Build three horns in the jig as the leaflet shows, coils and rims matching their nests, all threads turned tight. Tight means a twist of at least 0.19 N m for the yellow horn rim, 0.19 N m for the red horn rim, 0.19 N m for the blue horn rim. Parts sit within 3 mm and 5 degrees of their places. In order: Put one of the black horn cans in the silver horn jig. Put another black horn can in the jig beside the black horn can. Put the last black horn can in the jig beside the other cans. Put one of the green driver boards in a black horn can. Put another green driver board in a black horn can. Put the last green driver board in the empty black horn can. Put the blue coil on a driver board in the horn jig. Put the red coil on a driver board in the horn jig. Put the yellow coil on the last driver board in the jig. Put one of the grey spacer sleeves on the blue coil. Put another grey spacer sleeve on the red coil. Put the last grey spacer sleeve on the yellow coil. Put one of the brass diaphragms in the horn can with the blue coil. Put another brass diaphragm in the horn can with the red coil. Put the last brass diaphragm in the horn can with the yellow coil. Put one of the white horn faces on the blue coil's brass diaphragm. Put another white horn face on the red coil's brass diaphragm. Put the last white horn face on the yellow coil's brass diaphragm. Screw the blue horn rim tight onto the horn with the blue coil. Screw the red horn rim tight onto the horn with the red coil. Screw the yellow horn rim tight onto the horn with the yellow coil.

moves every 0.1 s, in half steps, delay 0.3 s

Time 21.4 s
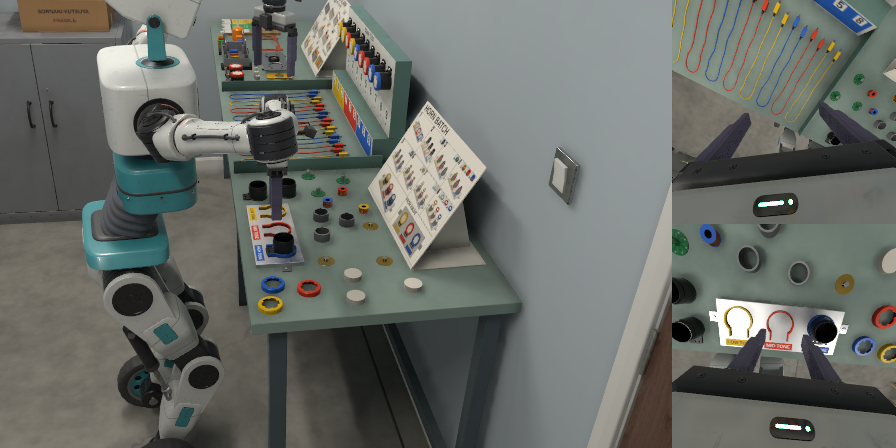C529 R469711637501600499515499401066e475630561 L458665766500600500575500434128e386609782

R467502608503498500500e520490623
R468502607503498500500e510496616
R469502601503498500500e501500607
R473504586e495504589
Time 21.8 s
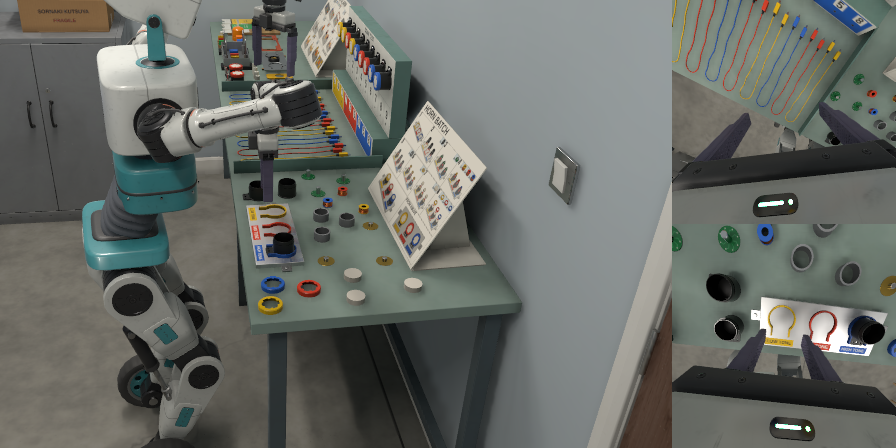C529 R462711660500600499517499402066e485624589 L458665766500600500575500434128e386609782

R478506570503498500500e493506570
R485512549
R491516534
R496516518
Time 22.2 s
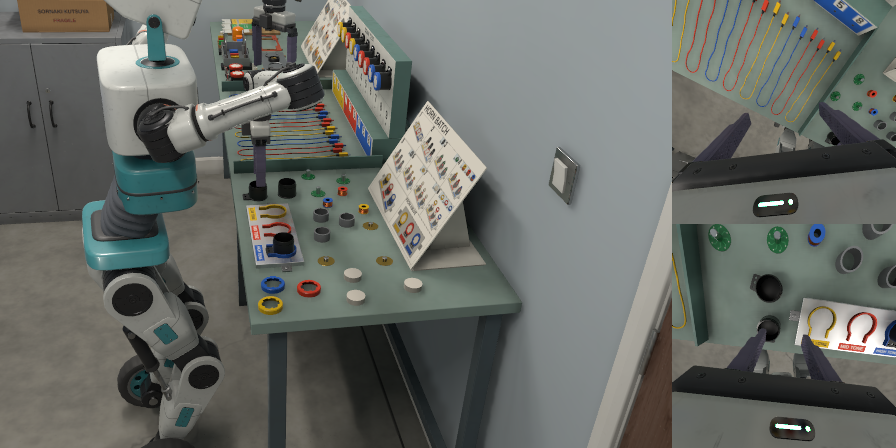C529 R455712681500600499518499402066e485623613 L458665766500600500575500434128e386609782

R498512507
R501506502
hold
hold
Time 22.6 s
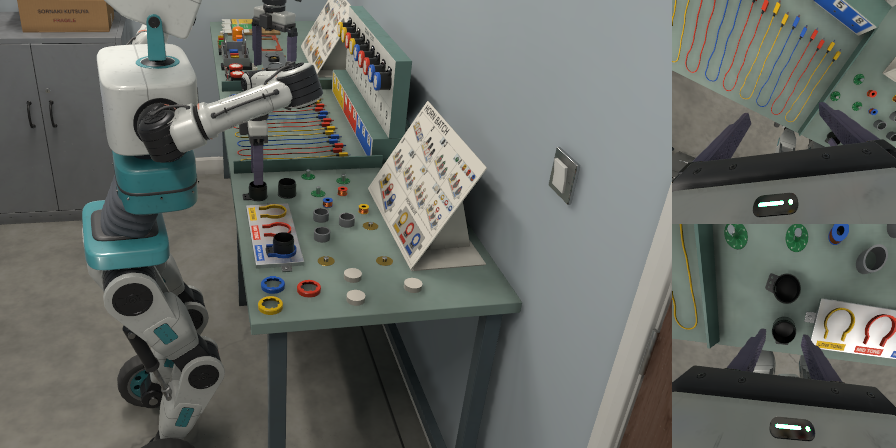C529 R453715687500600500519500402066e484625622 L458665766500600500575500434128e386609782

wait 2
R500510500
R501520502
R501530502
R500536500
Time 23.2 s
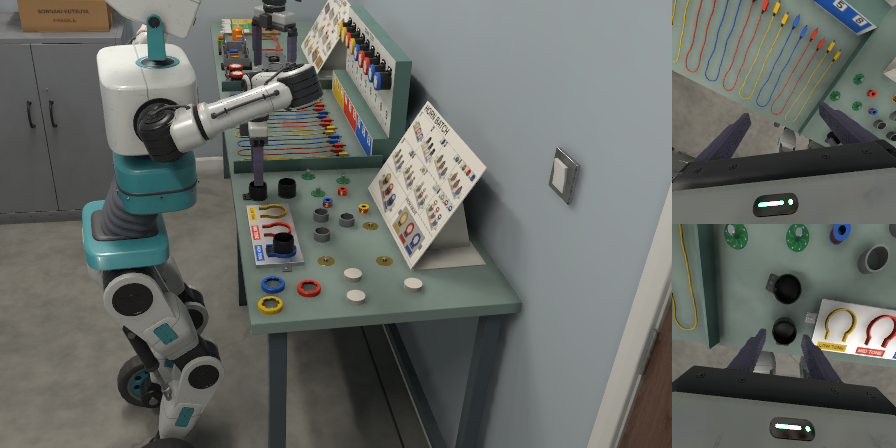C529 R454716687500600500519500402066e484626622 L458665766500600500575500434128e386609782

R500532500
R500524500
R500516500
R500508500
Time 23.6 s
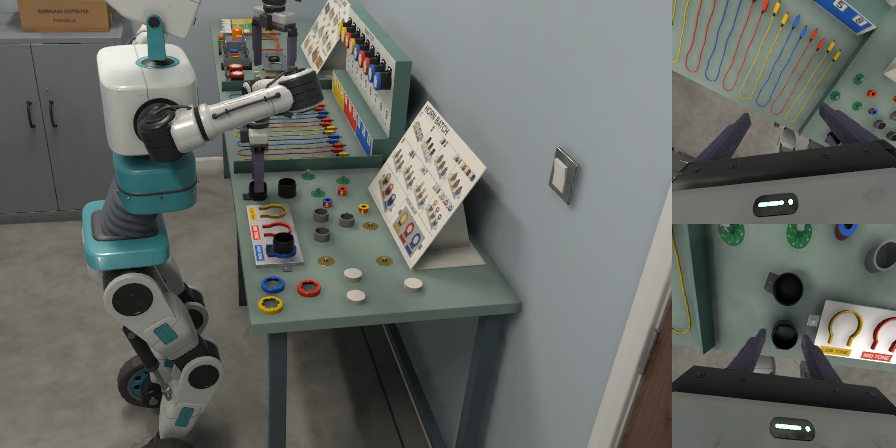C529 R454722687500600500519500402066e485629624 L458665766500600500575500434128e386609782

R500502500
hold
R500500500500500500460
R500500500500500500460
